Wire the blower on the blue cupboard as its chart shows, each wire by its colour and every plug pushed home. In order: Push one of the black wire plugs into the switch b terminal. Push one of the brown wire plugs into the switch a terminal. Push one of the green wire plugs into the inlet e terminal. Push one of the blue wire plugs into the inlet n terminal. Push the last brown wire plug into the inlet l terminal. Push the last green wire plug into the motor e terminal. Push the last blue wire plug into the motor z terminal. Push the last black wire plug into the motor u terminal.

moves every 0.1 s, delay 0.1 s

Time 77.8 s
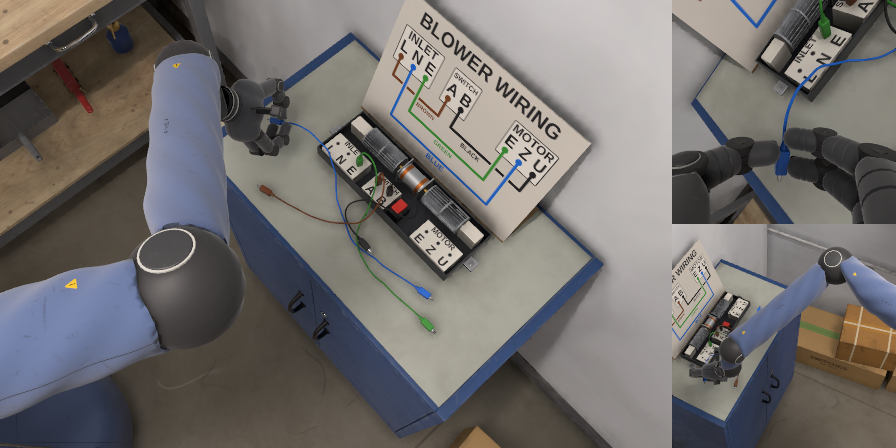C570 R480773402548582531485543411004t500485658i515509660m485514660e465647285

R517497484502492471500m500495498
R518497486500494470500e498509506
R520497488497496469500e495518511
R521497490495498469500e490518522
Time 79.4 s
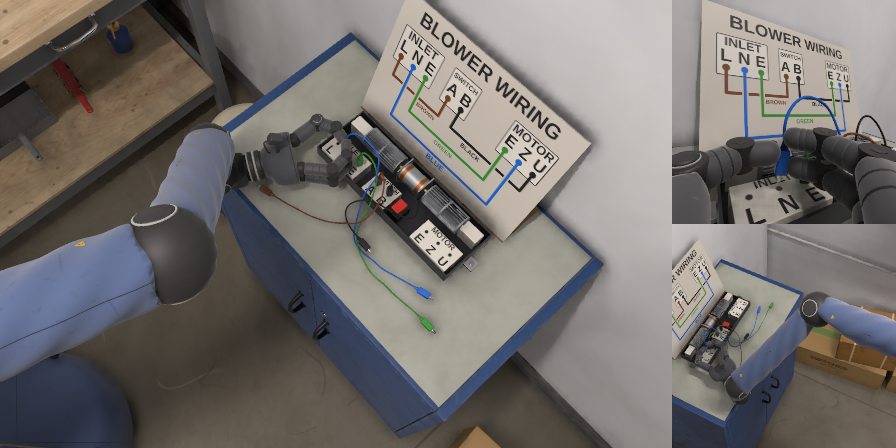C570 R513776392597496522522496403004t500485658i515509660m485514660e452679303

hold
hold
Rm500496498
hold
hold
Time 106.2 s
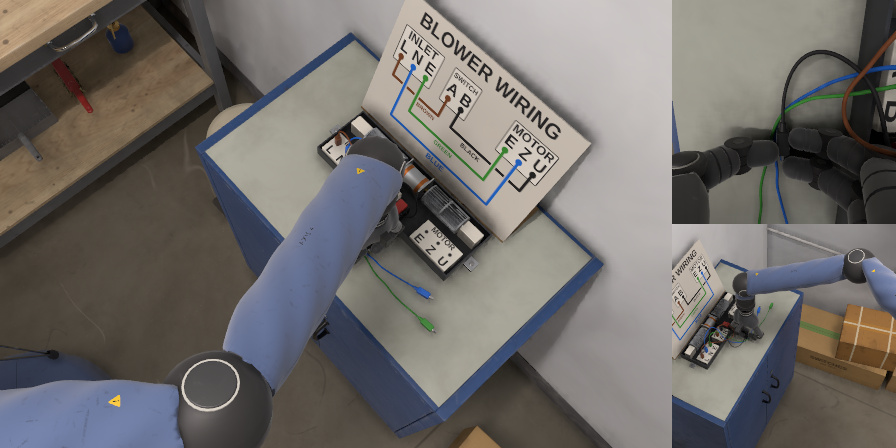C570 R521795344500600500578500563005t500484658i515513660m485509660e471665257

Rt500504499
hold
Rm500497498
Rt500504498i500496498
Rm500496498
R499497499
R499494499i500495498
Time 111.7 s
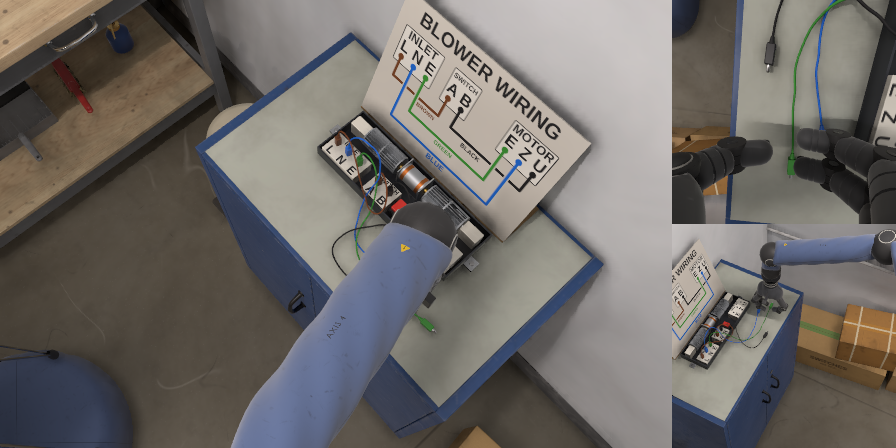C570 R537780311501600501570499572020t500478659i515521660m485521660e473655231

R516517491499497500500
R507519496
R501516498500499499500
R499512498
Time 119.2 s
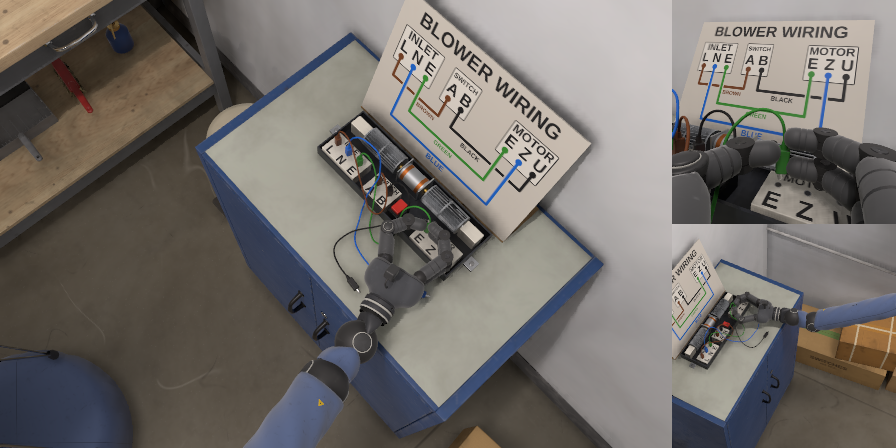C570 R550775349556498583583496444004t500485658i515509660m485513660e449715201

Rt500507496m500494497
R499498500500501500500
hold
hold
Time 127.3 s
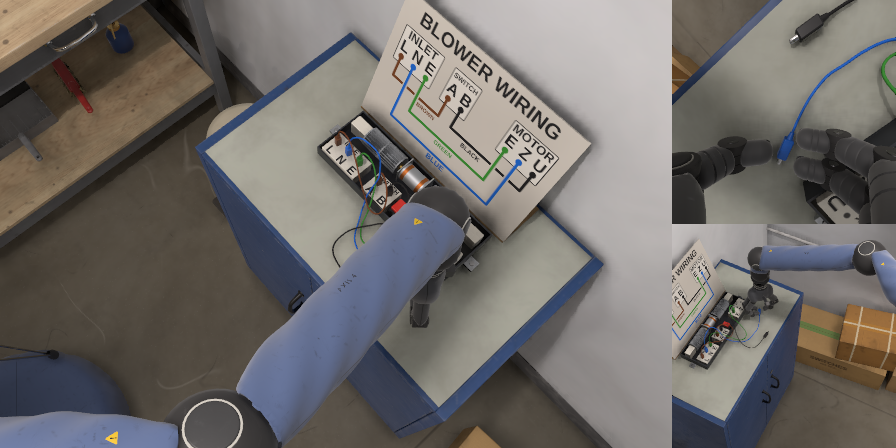C570 R543789320500600500504500600020t500478659i515521660m485521660e472660247

R498507500e498506513
R498511500
R499510500
R498510499500500499500
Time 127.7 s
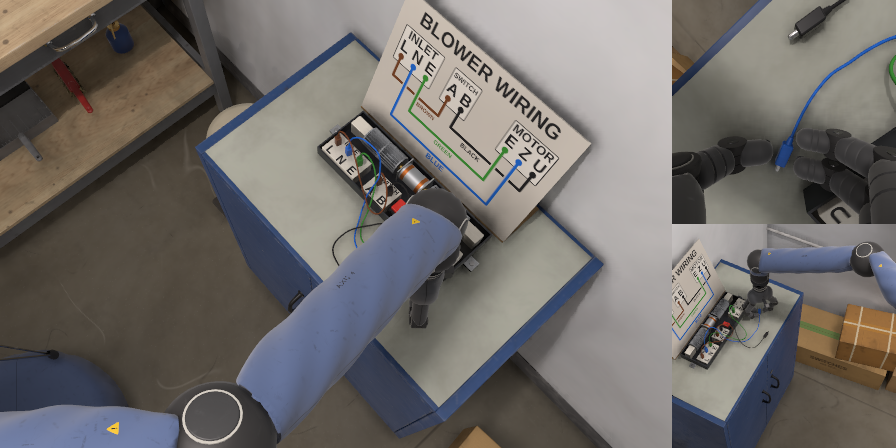C570 R543793321499600500504500600020t500478659i515521660m485521660e472661249

R499506499
hold
hold
Rt500505500i500496500m500496500
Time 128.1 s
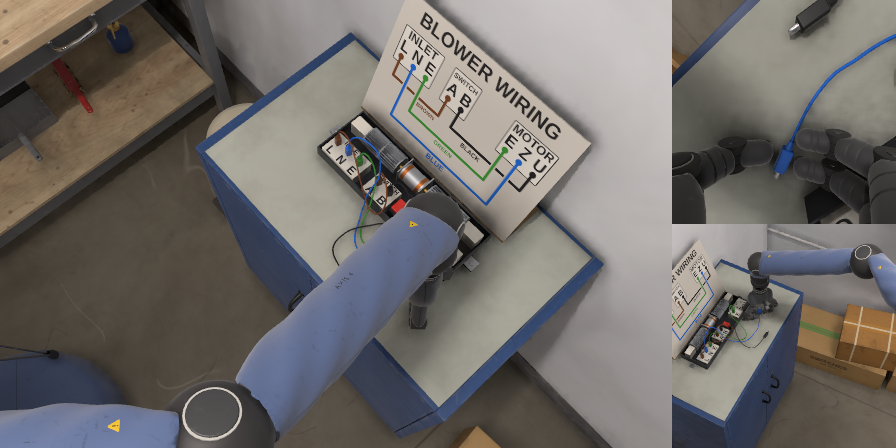C570 R543795321500600500504500600020t500478658i515520660m485520660e472663250

Rt500506500
Rm500495500
Rt500503501i500496501m500496501
Rt500502501i500496501m500496501
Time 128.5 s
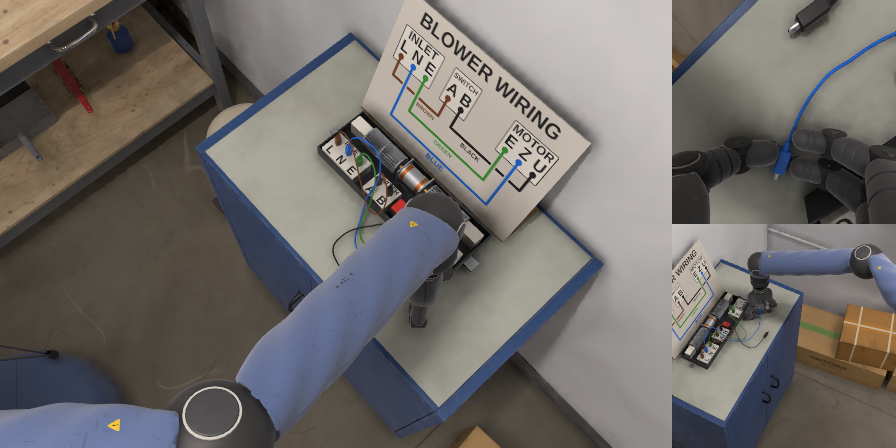C570 R543795321500600500504500600010t500484658i515517659m485516659e472663250

Rt500502501i500496501m500496501
Rt500498500i500495500m500499500
Ri500495500m500501500
Ri500495500
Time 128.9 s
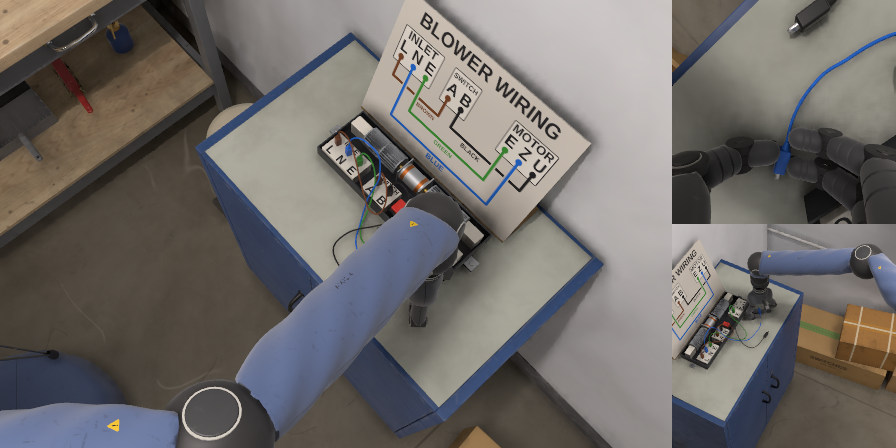C570 R543795321500600500504500600007t500484659i515513660m485514660e472663250

Ri500495500m500501500
Ri500496500
Ri500496500
Rt500501500i500500501
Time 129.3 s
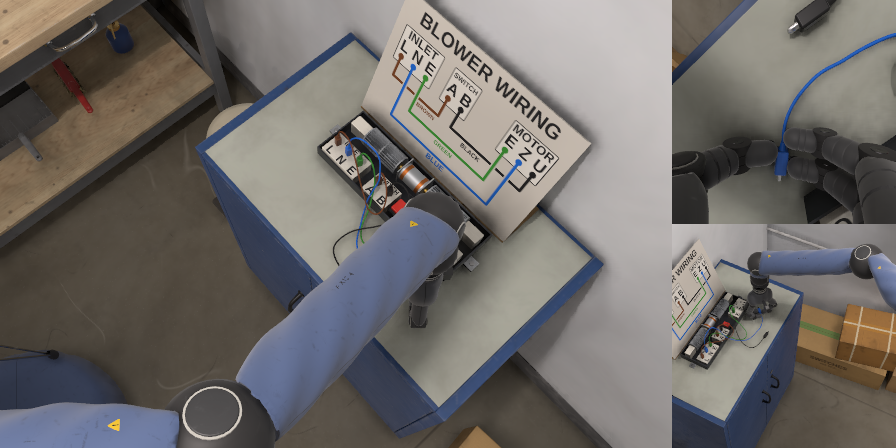C570 R543795321500600500504500600006t500482658i515508660m485514660e472663250

Rt500503499i500499499m500498499
Rt500505498i500498499m500497499
Rt500506498m500496499
Rt500505498i500497499
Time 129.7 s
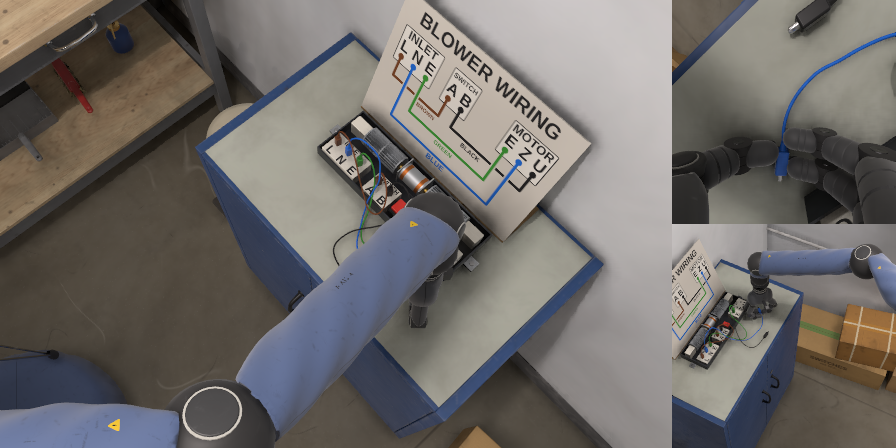C570 R543795321500600500504500600005t500484658i515508659m485514659e472663250

hold
hold
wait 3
R497499498
R497496498
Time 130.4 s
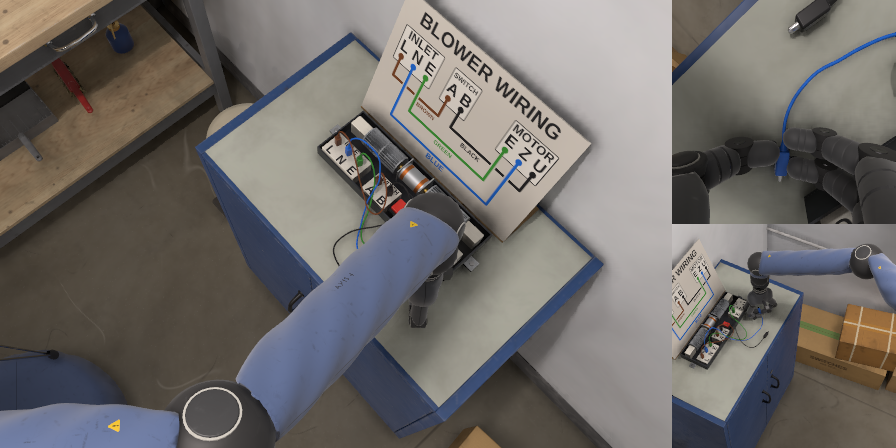C570 R543795321500600500504500600004t500484658i515508659m485514659e472663250

R498490499
R499483499501501501500t500504499
R499474500505505502500t500503499m500497499
R499469500509509503500
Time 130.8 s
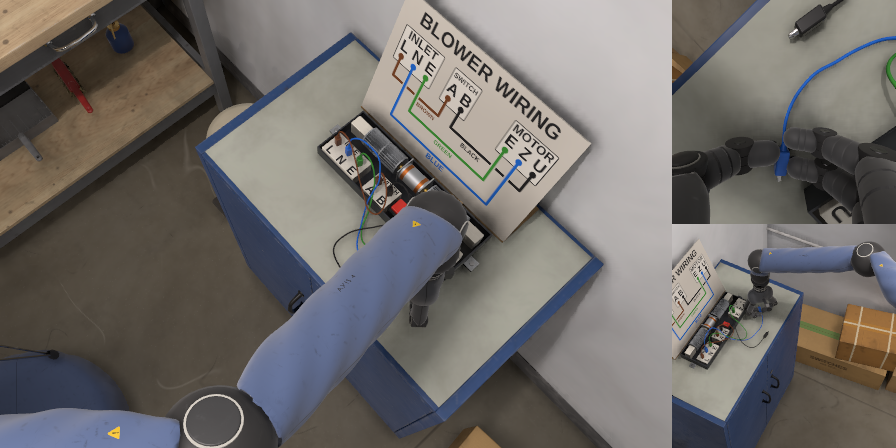C570 R543791320500600501505499600004t500484658i515509660m485514660e472662248

R500467500514513504500
R501469502518517506500t500504498m500496498
R502474503521520508500i500496498
R503478506522521509500t500505498
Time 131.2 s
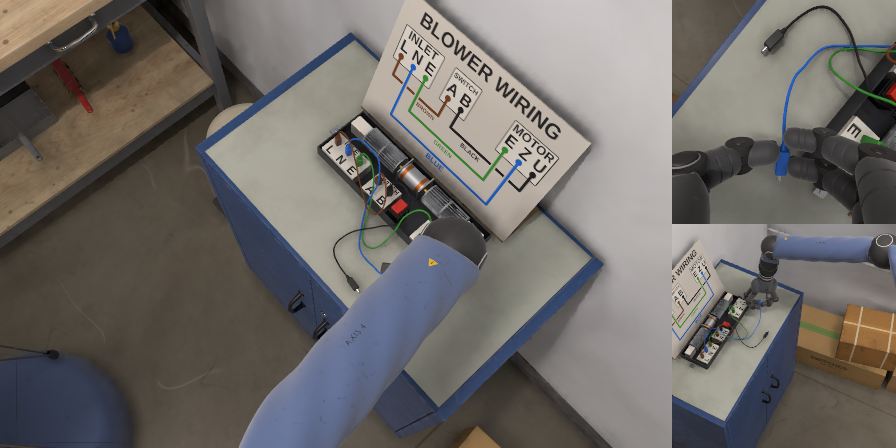C570 R544779322496597522526480594004t500484658i515509660m485514660e473659232

R504482506522521509500e496513460
R504483507522522510500
R503484507522522510500m500495498
R503485507522522510500
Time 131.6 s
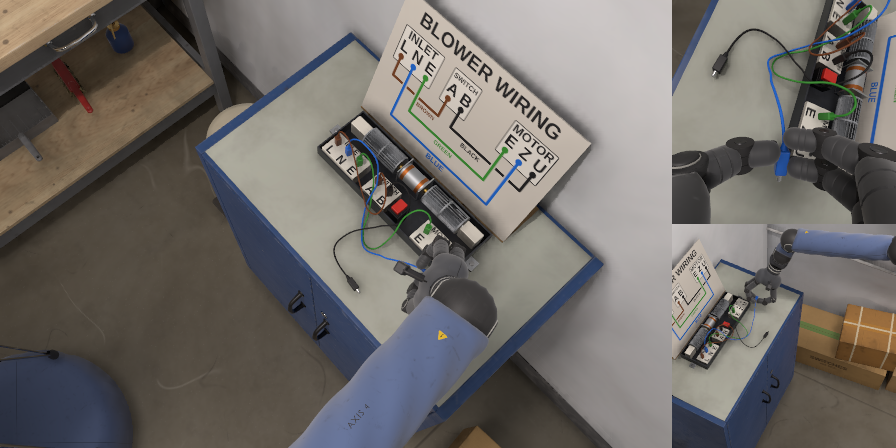C570 R546771326496586551556460572004t500485658i515509660m485514660e470662213

R503486507523521511500
R503489507523521511500
R503493508522520511500e488521473
R503497508522518510500e489521479
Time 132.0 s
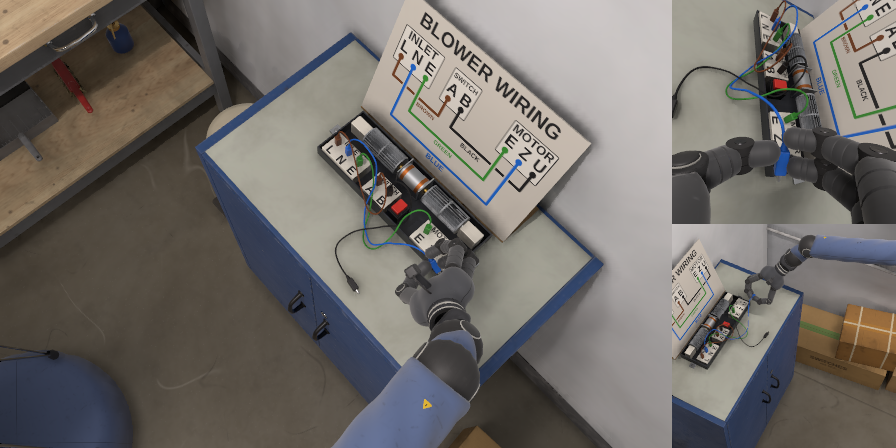C570 R548766329504567574580454538004t500485658i515509660m485513660e465670197

R502500509522517510500
R502503508522516510500
R502504509523516510500
R502505509523515510500
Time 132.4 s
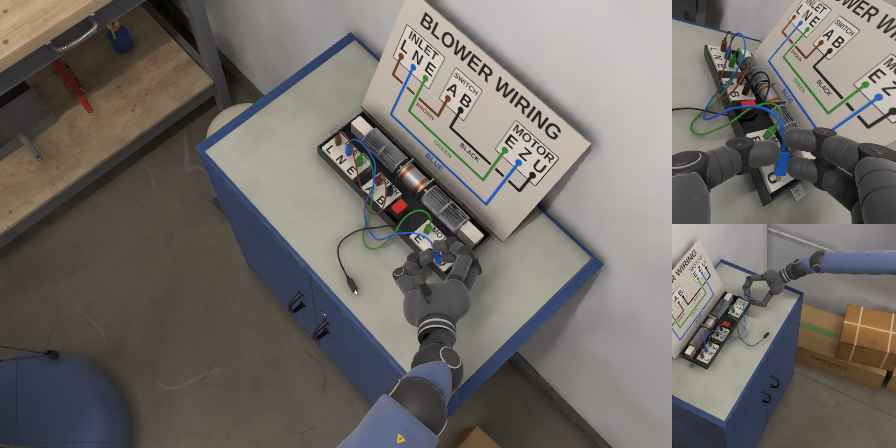C570 R551765333514545588592460505004t500485658i515509660m485513660e461678189

R502506509524514510500
R502507510525513510500
R501509510524512510500
R503511510522510508500e483554524
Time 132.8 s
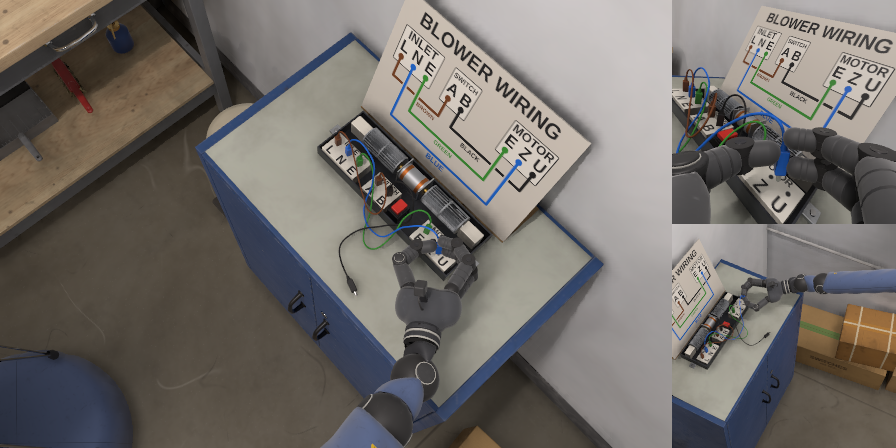C570 R553767337527518595595477477004t500485658i515509660m485513660e455695189

R502514510518508506500
R501517511513505504500
R500515509509503502500
R499511507506502501500
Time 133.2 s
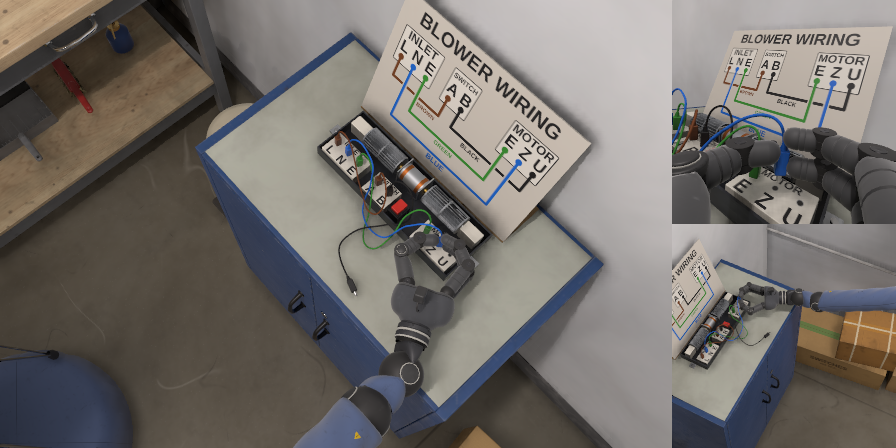C570 R555773341534500594594491466004t500485658i515509660m485513660e450712197

R499506504504502501500
R499502502t500503499i500497499m500497499
hold
hold
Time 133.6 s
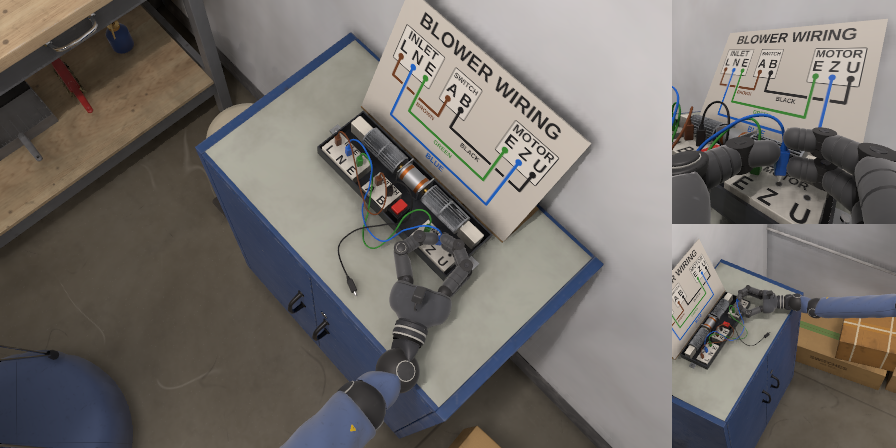C570 R555776343536496593593494464004t500485658i515509660m485514660e447719202

Ri500496498m500496498
hold
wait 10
R499499502499500498500
R500501503498500497500
